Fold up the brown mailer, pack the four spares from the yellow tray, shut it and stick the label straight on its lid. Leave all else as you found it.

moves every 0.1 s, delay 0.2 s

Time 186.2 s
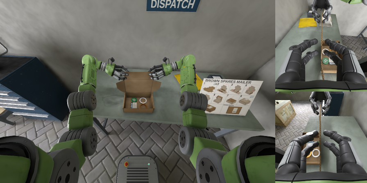C550 R527611384409542500500500600012t518486647i518513646m482514646r482486646e566592309 L480611384591543500500500400018t518517646i518483646m482485646r482517646e439589308 E500550

Rt500505500i500495500m500495500r500505500 Lt500494500i500506500m500505500r500496500
Rt500505500i500495500m500495500r500505500 Lt500494500i500506500m500505500r500495500
Rt500501500i500498500m500499500r500501500 Lt500495500i500506500m500505500r500495500
Rt500505497i500492496m500494497r500507496 Lt500495500i500501500m500505500r500495500
Rt500509495i500486492m500488493r500513493 Lt500498500i500500499m500499500r500495500
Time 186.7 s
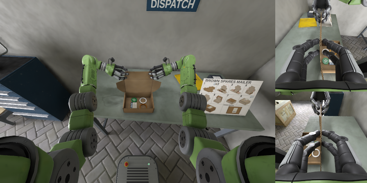C550 R527611384409542500500500600000t518492647i518508647m482508647r482491647e567593309 L481611384591542500500500400004t519509647i518489647m482490647r482512646e439591308 E500550

Rt500512494i500483491m500485492r500517492 Lt500499499r500495500
Rr500515493 Lt500495498i500508497m500507497r500496498
Rt500510495 Lt500491496i500515495m500514494r500491495
Lt500487494i500520491m500519491r500486492
R500500497503500500500 Li500519491r500485492
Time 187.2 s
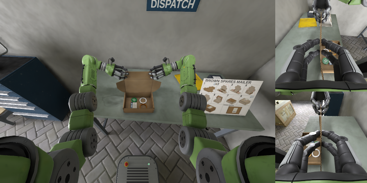C550 R527611384409542500500500600000t518493646i518507646m482506646r482492646e567593309 L481611384591542500500500400001t519507647i518490647m482491647r482507647e439591308 E500550

R500501491518500500500 Lm500517492
R501502484533500500500 L500499497503499500500
R501505479541500500500 L500500491517499500500i500516493
R500509479543499500500t500506497m500488494 L499502484533499500500
R500513481544499500500t500504498i500479490r500517492 L499504481541500500500t500485493i500513494r500487494
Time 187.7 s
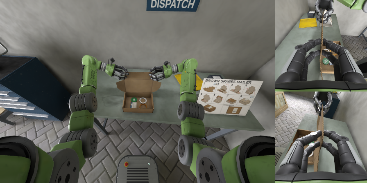C550 R527611382409541510500477597000t518496645i518510647m482505645r482491646e566602301 L481611384591542500500501400000t518508647i518494646m482493647r482506646e439592307 E500550

R500516485544499500500i500478490m500490495r500518492 L500507482542500500500
R500520489543499499500t500503499 L500510485542500500500
R500522491543499499500i500477489 L500512487542500500500
R500524493544499500500t500502499m500488494 L500513489542500499500
R500526495544500500500 L501514490542500499500
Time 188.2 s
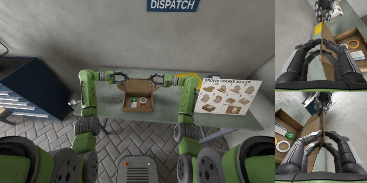C550 R527616375409520537500412548000t518498644i518513648m482505645r482491646e563624283 L481615377591531529500570429000t518508647i518494646m482492647r482506646e441615288 E500550

R500526498543500499500 L501515493542500500500
R500526501543500499500r500517492 L500516495542500500500
R499526505543500499500m500486493r500516492 L500517498543500499500
R499523506537501499500t500501499i500482492m500489495r500512494 L500518501543500499500i500511494
R499509501509501499500t500501500i500494498m500496498r500504498 L500517504542500500500
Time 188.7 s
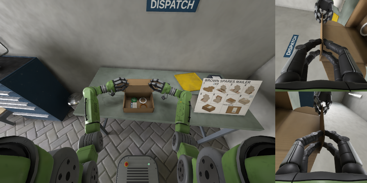C550 R527624374409491541501402481000t518498644i518513648m482506646r482492646e561635275 L481622373591505542499599489000t518509648i518495646m482492647r482506646e444631274 E500550

R499494496477501499500t500499500i500501500m500500499r500499500 L500514504536500500500t500488494i500508496m500513494r500490495
R500484493460500499500i500503501m500500499r500498501 L500503499508500500500t500498499i500505498m500504498r500496498
R500477495457500500500t500502498i500505501m500500499r500496500 L501492493476500501500t500506502i500505499m500499500r500499500
R502475498456501500500t500504497i500505500m500500499r500496500 L502486492459500501500t500508503i500506498m500498500r500501500
R506478502457501500500t500500498i500506500m500504500r500493500 L502484495455500501500t500507502i500506498m500498500r500501500
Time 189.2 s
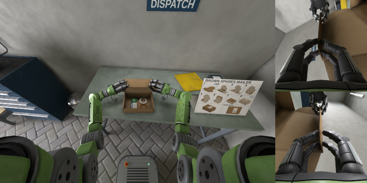C550 R527625373409496541499401490007t518489647i518512647m482510646r482492646e561635273 L480626374590482538501591541000t518503645i518487648m482492647r482507646e443635275 E500550

R516486504470500501500t500491499i500510499m500511500r500488501 L500484500454500501500t500505500i500506497m500498499r500502499
R527493503484500501500t500490499i500506500r500491501 L495485503456500501500t500506500i500503497m500495500r500505500
R537497501491500500500t500491499i500503499 L484490503470500501500t500509499i500496497m500490500r500511500
R543498500489501499500t500496500 L473494501485500501500t500509499i500490498m500490500r500512500
R541505498475503498500t500499501i500501500m500502501r500498500 L462496499491500500500t500506499i500491500r500508500
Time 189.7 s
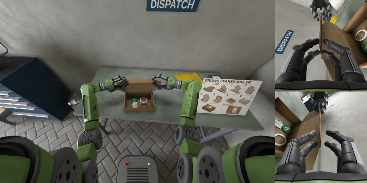C550 R533618374409517539500408539023t518482646i518521647m482517646r482481646e565628280 L480619374591511540501596472008t518513648i518488647m482489647r482510646e443629275 E500550

R535514497459505496500i500501500 L456496499489499500500t500500499i500497501m500499500r500502500
R527522502451507494500m500501500 L458505498475495501500t500501500i500497501m500498500r500502500
R521524509451508494500 L465515498460491502500m500498500
R513525517456507495500 L474520501456489502500
R506525524462506495500 L481519504459489502500
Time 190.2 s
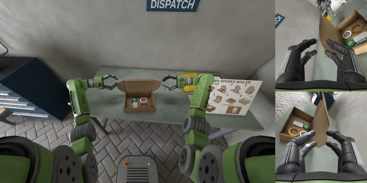C550 R553624374413539529500441581028t518478646i518522647m482522647r482478647e574617288 L461619374590524538502583444025t518520646i518480647m482480647r482520646e435622281 E500550

R502521522469505495500 L486521509461490502500
R500512513482503497500 L492526518458489502500
R499504504492502498500 L497525521461490502500
R499501500 L500515513476494502500
L500505504490497501500
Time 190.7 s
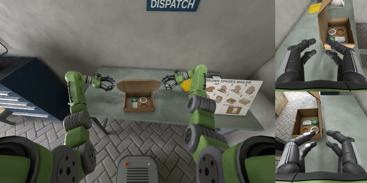C550 R556635383418557506506498600028t518478646i518522647m482522646r482478647e578597307 L451631377582551525515522404028t518522647i518478647m482478647r482521646e430610291 E500550

hold
hold
hold
hold
hold
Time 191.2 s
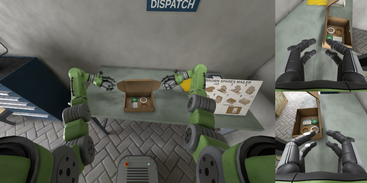C550 R556636383418558506507500600028t518478646i518522647m482522646r482478647e578597308 L451636381581557517521500402028t518522647i518478647m482478647r482521646e429604299 E500550

hold
L500499499
R499499498 L500499499
hold
L500500499
hold
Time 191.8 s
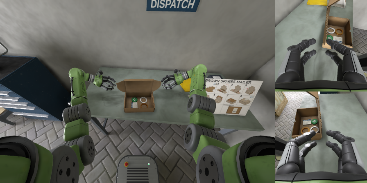C550 R556636383418558506507500600028t518478646i518522647m482522646r482478647e578597308 L451636381580557517521500402028t518522647i518478647m482478647r482521646e429604299 E500550

R499499499t500501500i500498500m500499500r500502500 L501499499t500498500i500502500m500502500r500499500
R489499501500496500500t500505500i500495500m500496500r500505500 L513499496t500495500i500505500m500505500r500496500
R477499503500492500500 L528499492
R472498503500493500500t500501500i500498500m500498500r500502500 L533500495t500497499i500504499m500505499r500496499
R475499500t500504499i500492498m500493498r500508498 L529499500t500499500i500501500m500501500r500500501
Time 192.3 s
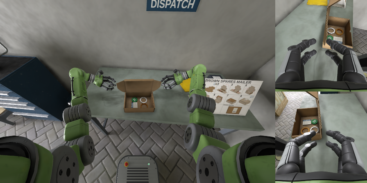C550 R555636384418558504505500600025t518479646i518520647m482521646r482480647e578596309 L453636381580557517521500402024t518520647i518479647m482479647r482521646e430604298 E500550

R484499497t500504500i500496500m500497500r500504500 L518498502t500495500i500505500m500505500r500496500
R493499497501500500500i500495500m500496500r500505500 L507499500t500496500
Rt500503501i500497501m500498501r500503501 L501499499t500495500m500505500r500495500
Rt500504500i500496500m500497500r500504500 Lt500495500i500505500m500505500r500495500
Rt500505500i500495500m500496500r500505500 Li500505500m500505500r500496500
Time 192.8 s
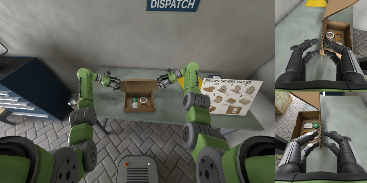C550 R545636384418558499499500600012t518486646i518514646m482515646r482487646e573596311 L465636381580557517521500402012t518514646i518485647m482485647r482516646e436607296 E500550

Rt500505500i500495500m500496500r500505500 Lt500496500i500505500m500505500r500495500
Rt500505500i500495500m500496500r500505500 Lt500495500i500505500m500505500r500495500
Rt500505500i500495500m500496500r500501500 Lt500495500i500505500m500505500r500495500
Rt500501500i500500499m500496501 Lt500501500i500501500m500501500r500495500
Rt500499499i500500499m500496500 Lt500497499i500505498m500505498r500497499
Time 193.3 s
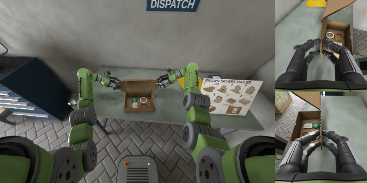C550 R545636385418558499499499600002t518491647i518509647m482511646r482491647e573596311 L465636381580557517521500402002t518509647i518491647m482491647r482510647e436607296 E500550

Rt500505498i500492497m500496498r500508497 Lt500492496i500511494m500511494r500491495
Rt500510496i500486494m500491495r500514494 Lt500488494i500517491m500517491r500486492
Rt500514494i500481492m500486492r500519491 Lt500487494i500517491m500518491r500484492
Ri500482491m500485492 Lt500488494m500517492
Rr500516492 Li500516492r500485493
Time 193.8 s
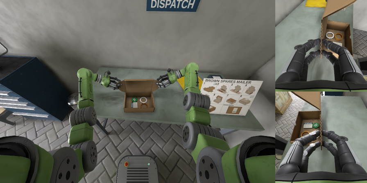C550 R545636385418558499499499600000t518493647i518508647m482508646r482493647e573596311 L465636381580557517521500402000t518507647i518493646m482493647r482507646e436607296 E500550

L500499498500499501500
R500499495500507499500 L501499496500493501500
R499499492500516499500e493534470 L502499493500485501500e504507490
R499499488500522499500e490544460 L503499490500480501500
R497499486500525499500e494527476 L505499488500477501500e514529463
R494499484499530499500 L507499487499473501500e518533457
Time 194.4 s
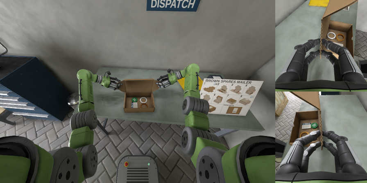C550 R545636384419558505506500600000t518494646i518507647m482508646r482494646e572602304 L465636380579558522527500404000t518507646i518493646m482493647r482507646e438610290 E500550

R491499483499536498500 L509499487498469501500
R487500482499540498500 L512500487498467502500
R485500484499540499500 L514500488499467502500
R483500487500537500500t500511495i500482492m500482492r500513494 L515500490499469501500
R482500490500533500500 L516500492500471500500
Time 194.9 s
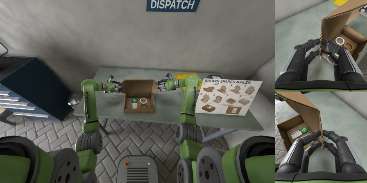C550 R543636378438561549562500579000t518494646i518508647m482509646r482495646e561621277 L468636376555561557572500431000t518506646i518493646m482493647r482506646e447623268 E500550

R480501493500531500500 L517501495500472499500
R479501495500531500500 L518501497500473500500
R479501497500531500500 L519501499500473500500
R481501499500527500500t500507496i500485493m500488494r500512494 L517501500500476500500t500493497i500514494m500513494r500489495
R494501500500507500500t500502499i500495498m500496498r500504498 L505501500500495500500t500498499i500505498m500504498r500496498
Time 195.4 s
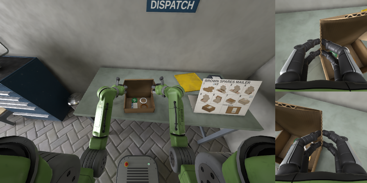C550 R536636375478562576596500529000t518495646i518509647m482508646r482494646e551627256 L474636374518562577597500477000t518505646i518491647m482493647r482507646e454626255 E500550

R508502501500484500500t500499500i500499500m500501500r500501500 L492501501500517500500t500501500i500501500m500499500r500500499
R517502502500469500500t500498500i500501500m500502500r500500499 L483502502500531500500t500502500i500499500m500498501r500500499
R520502503500463500500t500498500i500501500m500502500r500499500 L479502503500537500500t500502500i500499500m500498500r500501500
R524501501501462501500t500498500i500502500m500502500r500498500 L476501500501537499500t500503500i500498500m500497500r500502500
R527500497502464502500t500494500i500505499m500506500r500493500 L473500496502536498500t500506499i500495499m500494499r500506500
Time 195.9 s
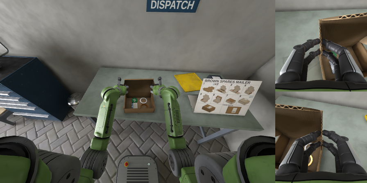C550 R536636375478562576596500528001t518494646i518511648m482510646r482493647e551627256 L474636374521562576597500474001t518507646i518490647m482492647r482509646e454625255 E500550

R532500489503462502500t500487500i500509499m500512500r500488500 L468500489503538498500t500513499i500490499m500488499r500511500
R535499486503460502500t500482500i500514499m500516500r500484500 L465499487503540497500t500518500i500485500m500485500r500516501e469486544
R531499498502464502500t500483500i500515500m500516500r500484500 L469499498502537498500t500516500i500485500m500485500r500516500
R523501515500469501500t500490500i500511500m500509500 L476500514501531500500t500509500r500511500
R517502524499472499500 L482502523499528501500t500503501i500495500
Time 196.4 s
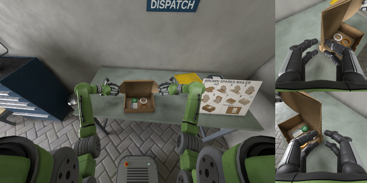C550 R549637371433558547557499582022t518481647i518518647m482520646r482483647e563621272 L461637370566558548559500419023t518520646i518481646m482481646r482518646e443621269 E500550

R509500525499478499500r500497500 L491501525499523500500
R500498524500484499500 L499498524500518500500
R495497523500487499500 L504497522501515501500
R495496520501488499500 L504496520501514501500
R496496514 L504496514500509501500
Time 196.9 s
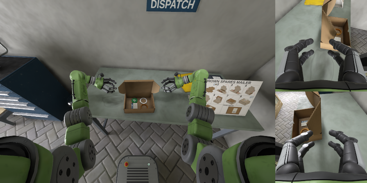C550 R556638379419557512515500599043t518471647i518529647m482529646r482471647e576602300 L454638378582556513516500401042t518529647i518471646m482471646r482529646e430605297 E500550

R498497507500500499500 L502497507500504501500
R499499501500502499500 L501498501
R500497498e499509500 Le500498503
hold
hold
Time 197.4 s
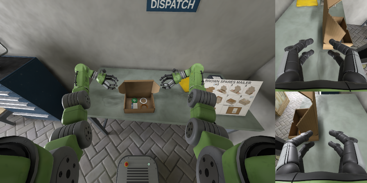C550 R554637386418557504505500600043t518471647i518529647m482529646r482471647e578592311 L455637385582557501501500400041t518529647i518471646m482471646r482529646e428594310 E500550

hold
R488500498500497500500 L510500496500502500500
R478499496500494500500 L519499493500503500500
R476499492500492500500 L522499489500505500500
R480498488500491500500 L519499487500506500500
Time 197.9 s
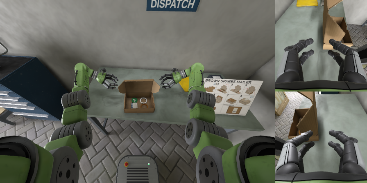C550 R553636387418557503504500600043t518471647i518529647m482529646r482471647e577593312 L456636385582557501501500400041t518529647i518471646m482471646r482529646e429593311 E500550

R480498486500490500500 L521499488500509500500
R478499488500490500500 L522498490500511500500
R477499492500492500500 L523498494500511500500
R479500495501494500500 L521499496502510500500t500501499
R486503489508494500500e491517492 L514503491508506500500e509520492
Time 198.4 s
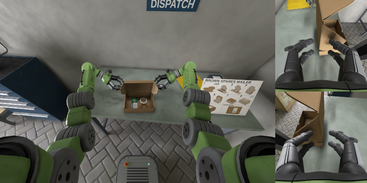C550 R541636382419558490487500599042t518471646i518529647m482529646r482471647e572591314 L468636380581557490487500401041t518529647i518471646m482471646r482529646e435592311 E500550

R493506481515492500500e493530479 L507507482515502500500e507539470
R497510475521492500500e494541468 L503510474520500500500t501500500
R499511474526496500500 L502510473525499500500
R501516474527499501500t501500501 L501516474527499500500
R501518476526500501500 L501519476526500501500t500498500i500505499m500504499r500496499
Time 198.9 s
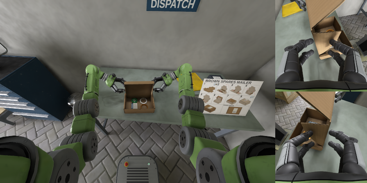C550 R536639376421560490474482595043t518471646i518529647m482529646r482471647e567602306 L474639374580560493478518404042t518529646i518471646m482471646r482529646e439604302 E500550

R500520480521500501500i500498500 L501520479522500501500t500495499i500511498m500509498r500491498
R500520483515500501500t500501500 L501520482516500500500t500491498i500515496m500513497r500487497
R500518485510500501500 L500519484510500500500t500493498i500513497m500509498r500491498
R500516485506500500500 L500518486506500500500t500496500i500510499m500504500r500497500
R500511488504500500500t500501499 L500514488503500500500t500500501i500506499m500498501r500503501
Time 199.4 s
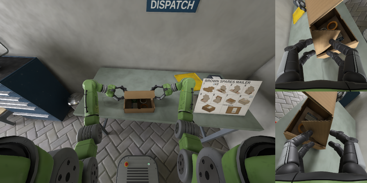C550 R536647367420559513474447581044t519470647i518530647m482529646r482471647e564624285 L474647366579559517478553418041t519528646i518471646m482476645r482524645e443624280 E500550

R500506493 L499509492501500500500t500501501i500503500m500495502r500505502
Ri500498499 Lt500502500i500501500m500495501r500505501
Lt500502500i500501500m500495501r500504501
Li500501500r500504501
Rt500502500i500499500 Lt500502501i500501500m500496501
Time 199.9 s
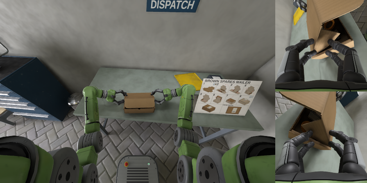C550 R536654362420558518474440576043t518471647i518529647m482529646r482471647e563629278 L474653360579557522478560423035t518525646i518474646m482479645r482522645e444629273 E500550

Lm500496501
Li500501500
Lt500501500r500501500
hold
R501499499 L488496500t500504500i500498500m500493501r500505500
